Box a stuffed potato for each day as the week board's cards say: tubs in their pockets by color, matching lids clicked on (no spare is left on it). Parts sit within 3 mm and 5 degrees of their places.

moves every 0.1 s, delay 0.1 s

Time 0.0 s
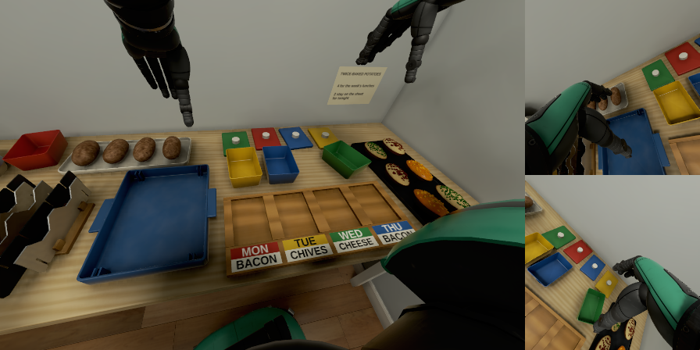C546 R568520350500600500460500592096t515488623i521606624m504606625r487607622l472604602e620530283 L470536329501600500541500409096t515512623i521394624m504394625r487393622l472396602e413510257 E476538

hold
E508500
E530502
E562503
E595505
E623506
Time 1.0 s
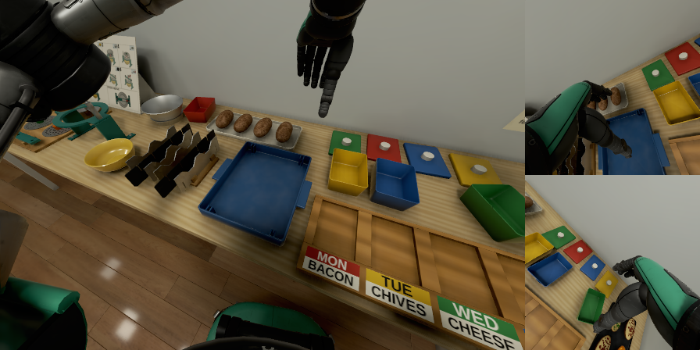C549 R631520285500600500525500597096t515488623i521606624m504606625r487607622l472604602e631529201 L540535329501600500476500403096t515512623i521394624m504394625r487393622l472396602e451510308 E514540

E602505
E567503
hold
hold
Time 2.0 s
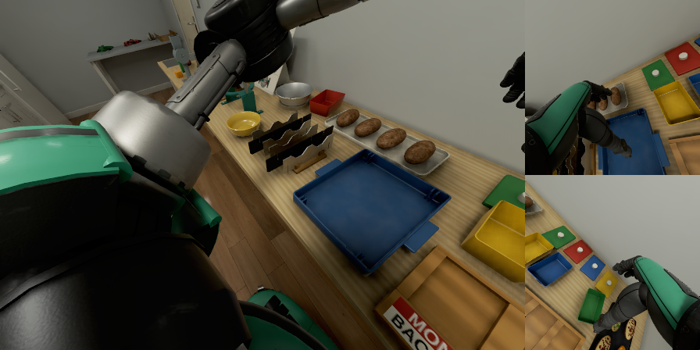C548 R644520214500600500571500571096t515488623i521606624m504606625r487607622l472604602e600530141 L587536298500600499430500428096t515512623i521394624m504394625r487393622l472396602e500510324 E545542

Re503505504 L499495499e503505500
R500501500e505509507 L499492499e505507499
Re504508507 L499490499e504504498
Re502506506 L500486499e503499497
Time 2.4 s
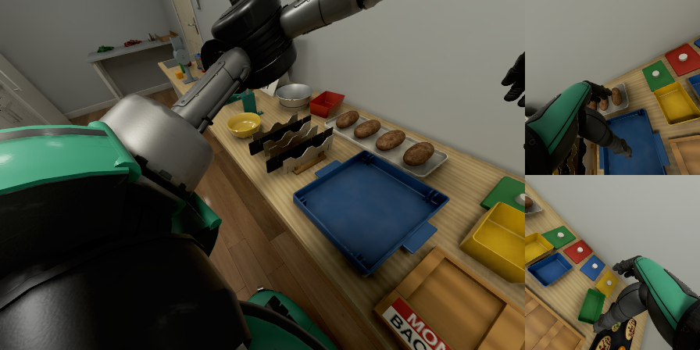C548 R644523214500600500571500571096t515488623i521606624m504606625r487607622l472604602e602535144 L588535298500600499430500429096t515512623i521394624m504394625r487393622l472396602e502515325 E545542

Re501505506 L499484499e502496496
Re499504505 L499483500e502495495
R500500501e497501504 L500481500e501492495
Re496500503 L500481500e501491494
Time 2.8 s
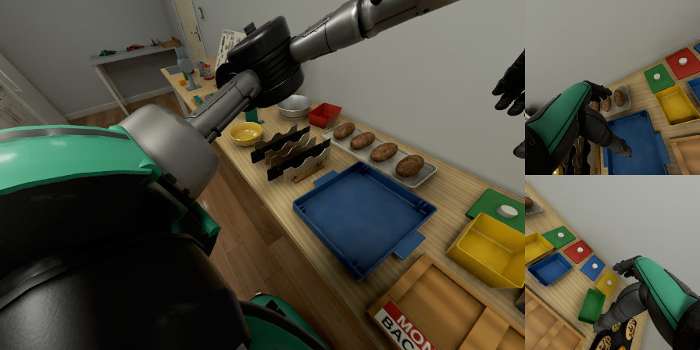C546 R647532217500600501571500571096t515488623i521606624m504606625r487607622l472604602e604545148 L590536300501600499430500429096t515512623i521394624m504394625r487393622l472396602e506521325 E545542

R500500500e495500502 L500481500e501491494
Re494498501 L500480500e502490494
Re493497500 L500481500e502490494
Re492497500 L500482500e501491494
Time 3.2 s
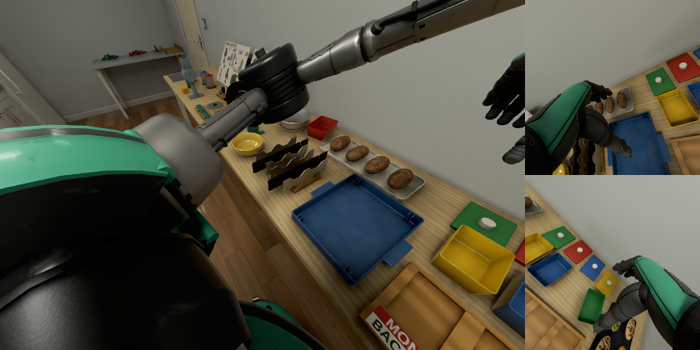C545 R649540219500600500571500570096t515488623i521606624m504606625r487607622l472604602e604553151 L593537302500600499430500429096t515512623i521394624m504394625r487393622l472396602e508526325 E545542

R499499500e492496500 L500484500e501491495
Re493496499 L500486500e502494495
Re495497499 L500489501e503498495
R500499500e496498500 L501492501e503501496
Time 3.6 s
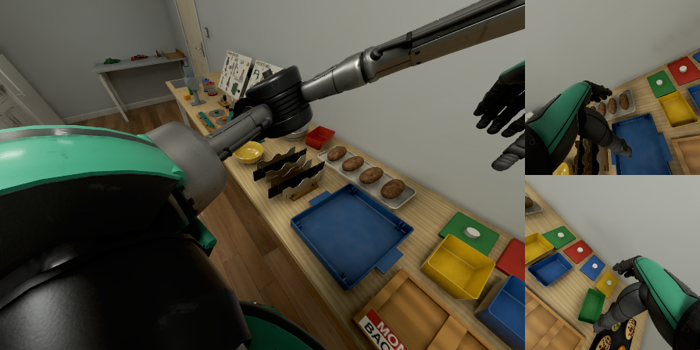C544 R651549220500600500571500570096t515488623i521606624m504606625r487607622l472604602e603560153 L595539304500600499430500429096t515512623i521394624m504394625r487393622l472396602e511531325 E545542

Re498498500 L501495500e504504496
L500497500e504506496
hold
hold
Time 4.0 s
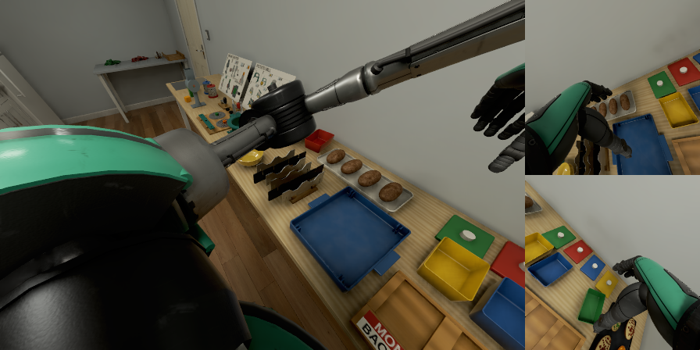C544 R651551221499600500571500570096t515488623i521606624m504606625r487607622l472604602e602561153 L595539305500600499430500429096t515512623i521394624m504394625r487393622l472396602e513534323 E545542

hold
hold
R500499500 L493499505e493496506
L485498512e482492514
L476497519e470488521
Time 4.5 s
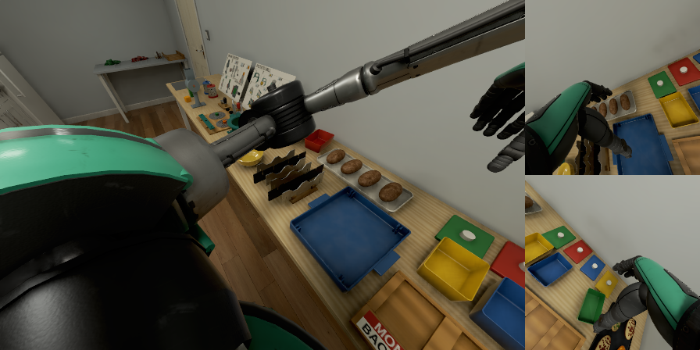C544 R651551221499600500571500570096t515488623i521606624m504606625r487607622l472604602e602561153 L593539307500600500430500429096t515512623i521394624m504394625r487393622l472396602e509533326 E545542

L468495525e462484523
L462495530e452482524
L459494533e449487521
L457495534e450498517
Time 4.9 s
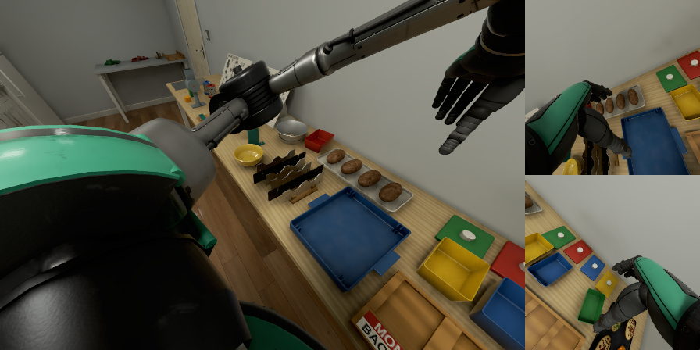C544 R651551221500600500571500570096t515488623i521606624m504606625r487607622l472604602e602561153 L581538316501600500430501429096t515512623i521394624m504394625r487393622l472396602e496528334 E545542

L457494534e454503512
L457496533e453506509
L458495534
L457496534
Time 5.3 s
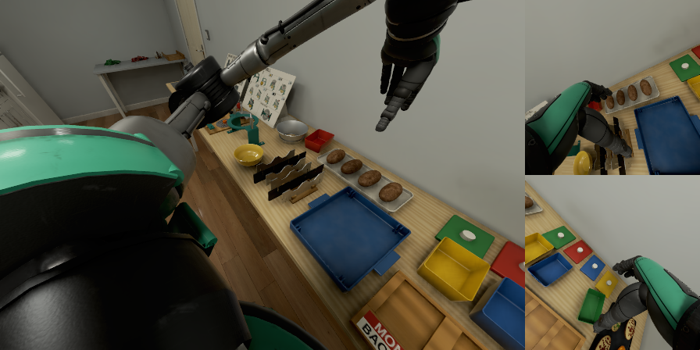C544 R651551221500600500571500570096t515488623i521606624m504606625r487607622l472604602e602561153 L563536330501600500430501429096t515512623i521394624m504394625r487393622l472396602e474528339 E545542

L457494534
L457495534
L457495534
L457495534
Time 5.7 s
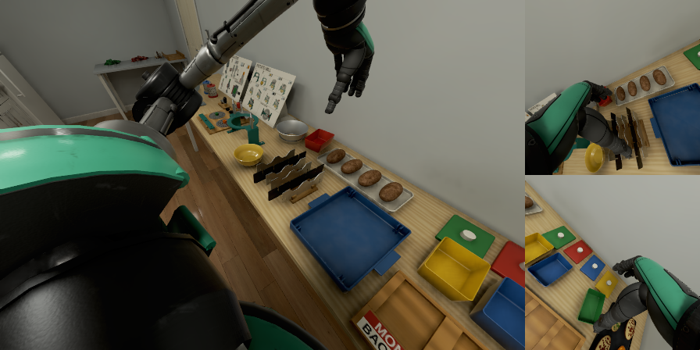C544 R651551221500600500571500570096t515488623i521606624m504606625r487607622l472604602e602561153 L544534345501600500430501429096t515512623i521394624m504394625r487393622l472396602e455531339 E545542

L457495534
L458495533499500501500e463497487
L458495533e468497486
L461495531e475500488
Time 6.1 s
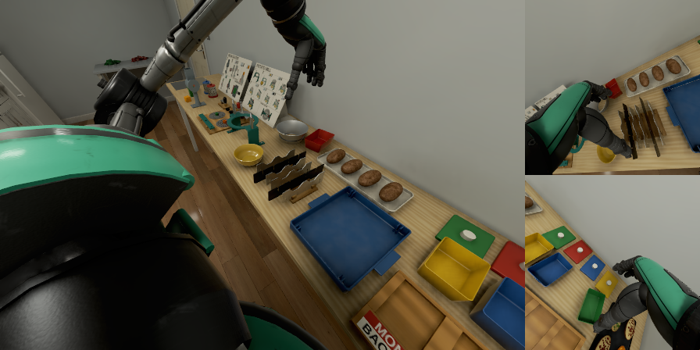C544 R651551221499600500571500570096t515488623i521606624m504606625r487607622l472604602e602561153 L526532359501600499430500429096t515512623i521394624m504394625r487393622l472396602e438531334 E545542

L466497527
L474498521
L482498514
L491498507
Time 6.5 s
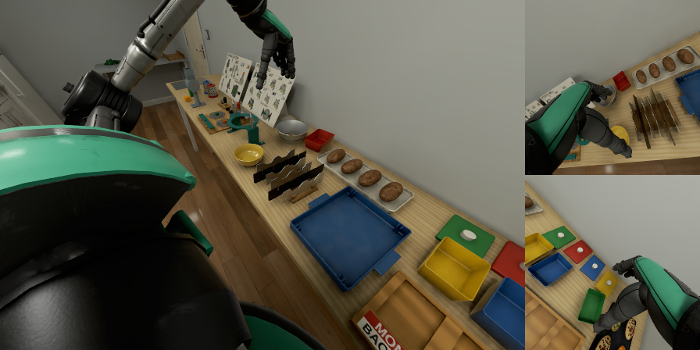C544 R651550221500600500571500570096t515488623i521606624m504606625r487607622l472604602e603561153 L510530371501600499429500429096t515512623i521394624m504394625r487393622l472396602e428530329 E545542

hold
hold
hold
L500500500
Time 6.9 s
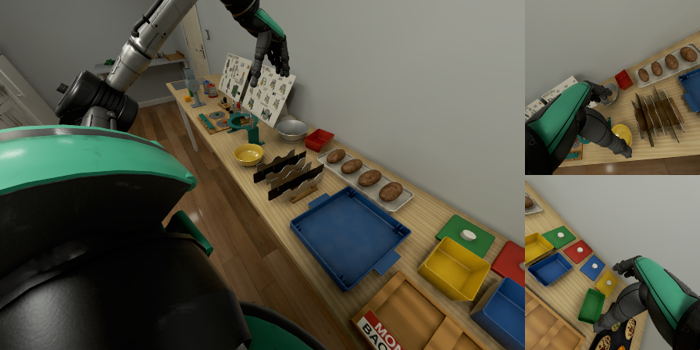C544 R651551221500600500571500570096t515488623i521606624m504606625r487607622l472604602e602561153 L508530373501600499430500429096t515512623i521394624m504394625r487393622l472396602e428530329 E545542

B501504500
B503510499
B505518498
B507525498
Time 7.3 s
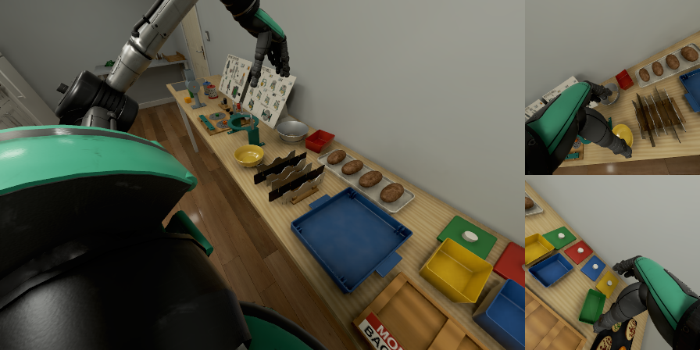C544 R651551221499600501571500570096t515488623i521606624m504606625r487607622l472604602e602561154 L508530373500600500430500429096t515512623i521394624m504394625r487393622l472396602e427530330 E545542

B509532498
B511539497
R499499502 B512545496
B513550496
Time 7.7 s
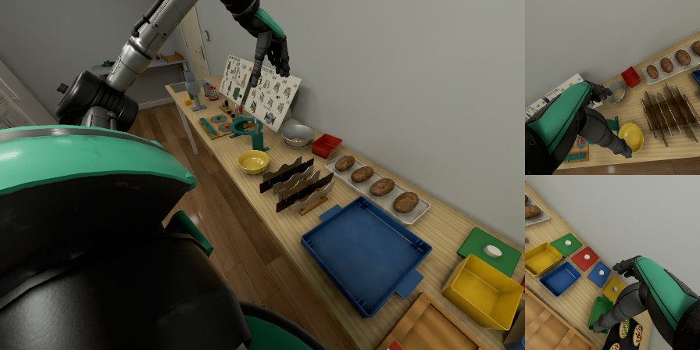C544 R651551221499600500571500570096t515488623i521606624m504606625r487607622l472604602e604561151 L508530373500600499430500429096t515512623i521394624m504394625r487393622l472396602e428530327 E545542

B515554496
B517559495
B518563495
B518566495
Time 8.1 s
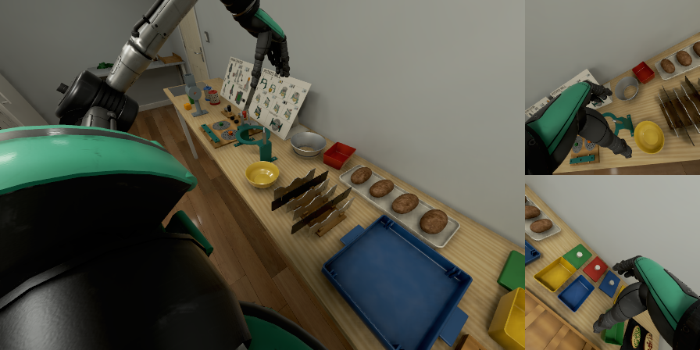C544 R651551221499600500571500570096t515488623i521606624m504606625r487607622l472604602e604561151 L509530373500600499430500429096t515512623i521394624m504394625r487393622l472396602e429530326 E545542

B518567495
B519568495
B519569495
B519569494
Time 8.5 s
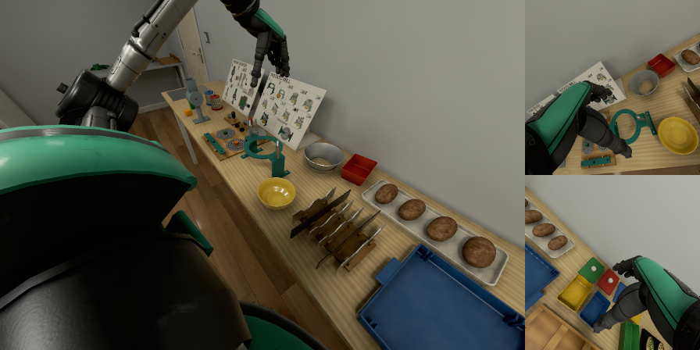C544 R651550221500600500571500570096t515488623i521606624m504606625r487607622l472604602e605561150 L509530373501600499430500429096t515512623i521394624m504394625r487393622l472396602e430530326 E545542

B519568494
B519566495
B518564495
B516560495
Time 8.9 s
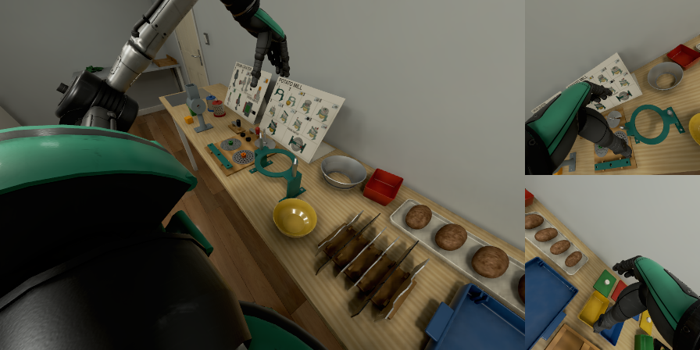C544 R651550221500600500571500570096t515488623i521606624m504606625r487607622l472604602e605561150 L509530373501600499430500429096t515512623i521394624m504394625r487393622l472396602e429530325 E545542

B515556495
B514551496
B513546497
B511539497
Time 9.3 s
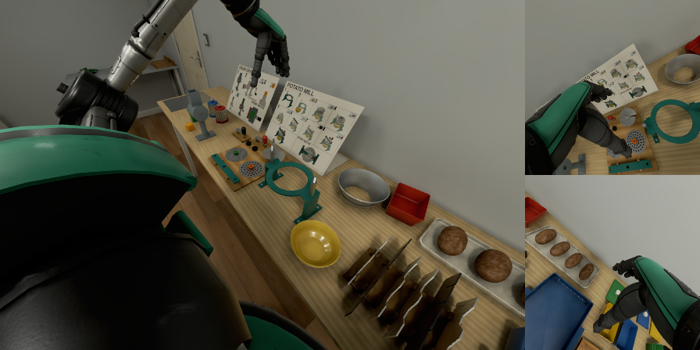C544 R651550221500600500571500570096t515488623i521606624m504606625r487607622l472604602e604561150 L509530373501600499430500429096t515512623i521394624m504394625r487393622l472396602e429530326 E545542

B509533497
B507526498
B505520499
B503512499
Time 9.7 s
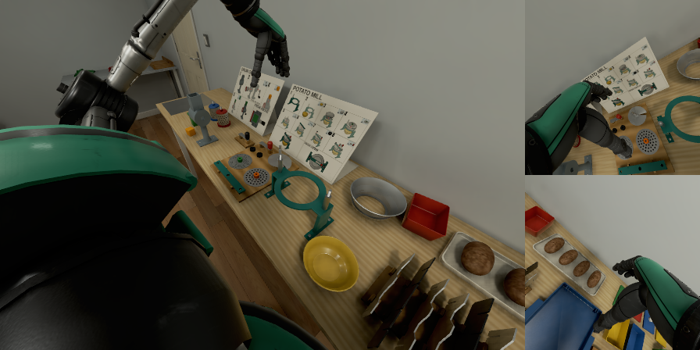C544 R651550221500600500571500570096t515488623i521606624m504606625r487607622l472604602e603561151 L509530373501600499430500429096t515512623i521394624m504394625r487393622l472396602e428530327 E545542

hold
hold
hold
hold
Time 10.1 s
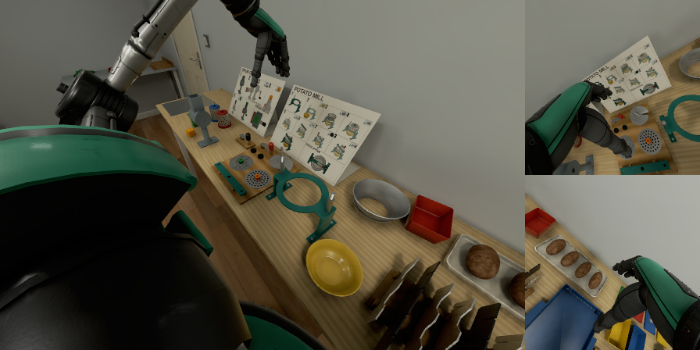C544 R651551221500600500571500570096t515488623i521606624m504606625r487607622l472604602e602561153 L509530373500600499430500429096t515512623i521394624m504394625r487393622l472396602e427530329 E545542

hold
hold
hold
hold
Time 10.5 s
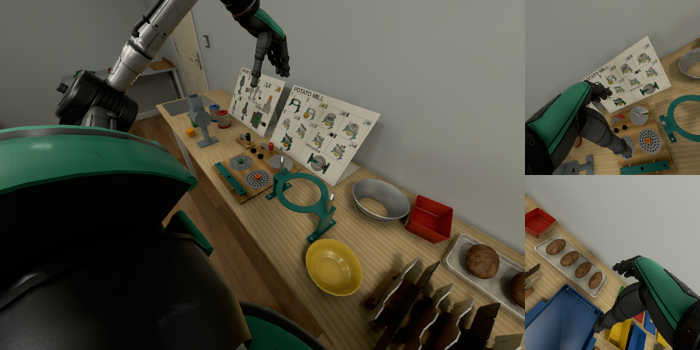C544 R651550221500600500571500570096t515488623i521606624m504606625r487607622l472604602e603561153 L509530373500600499430500429096t515512623i521394624m504394625r487393622l472396602e428530329 E545542

hold
hold
E498501
E483503
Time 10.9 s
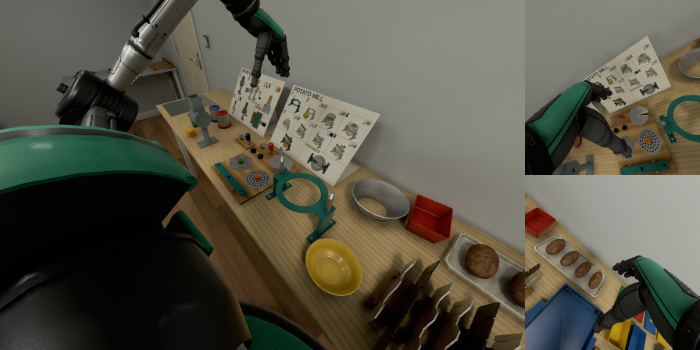C544 R651551221500600500571500570096t515488623i521606624m504606625r487607622l472604602e602561153 L508530373500600499430500429096t515512623i521394624m504394625r487393622l472396602e427530329 E545542

E455506
E421511
E390515
E369519
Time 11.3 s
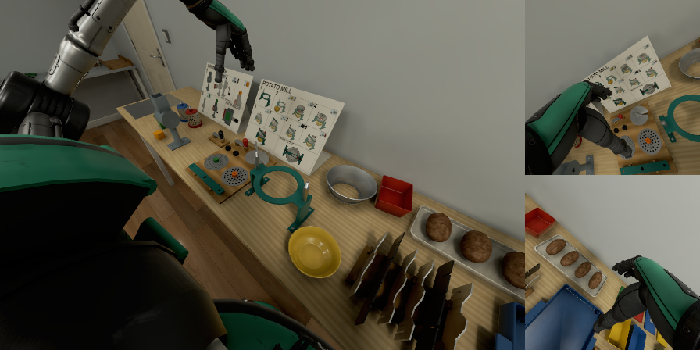C546 R649550252500600500555500584096t515488623i521606624m504606625r487607622l472604602e616560175 L478529371501600499446500416096t515512623i521394624m504394625r487393622l472396602e408529311 E533544

E361520
E368519
E389515
E422511
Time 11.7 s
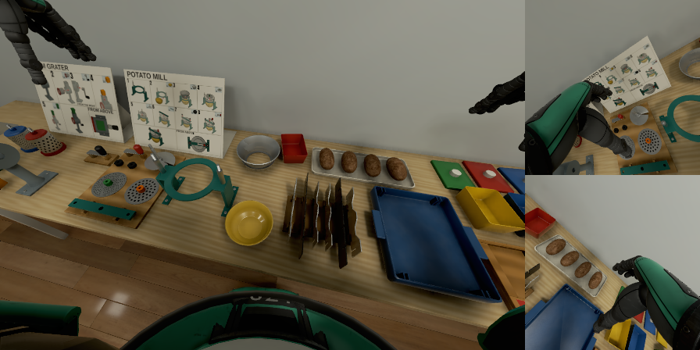C551 R613548327500600500501500600096t515488623i521606624m504606625r487607622l472604602e626558245 L405527334501600500500500400096t515512623i521394624m504394625r487393622l472396602e378527246 E500548

hold
hold
hold
hold
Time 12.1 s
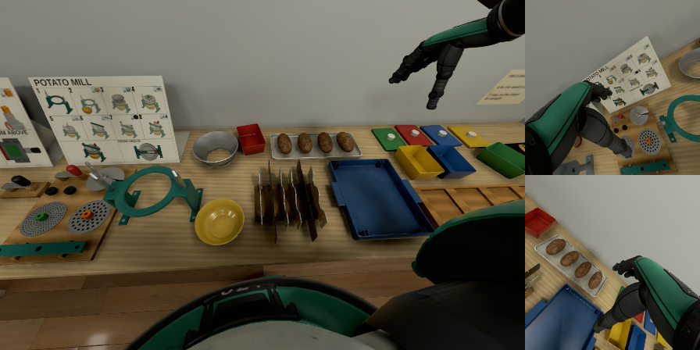C553 R591547348500600500480500598096t515488623i521606624m504606625r487607622l472604602e621557270 L385527312501600500521500402096t515512623i521394624m504394625r487393622l472396602e377527221 E488550

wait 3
R500500500
R499503503500498500500
R498508509500494501500e495507504
R496515516500490503500e489512510
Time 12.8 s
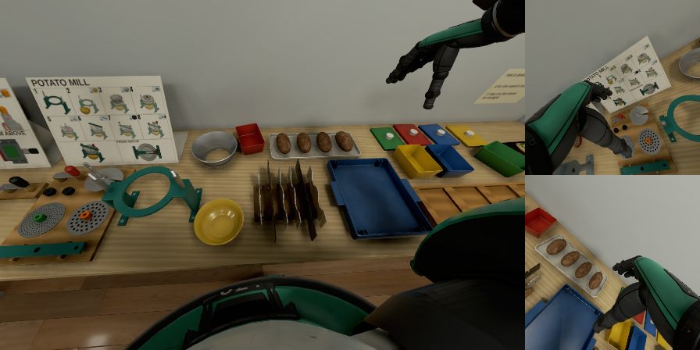C553 R590549350499600500476500597096t515488623i521606624m504606625r487607622l472604602e620558271 L385527312501600500521500402096t515512623i521394624m504394625r487393622l472396602e377527220 E488550

R492522524501486503500e485516513
R486529530502482503500e480518517
R477534536504478503500e474520521
R466538540506474503500e469519524
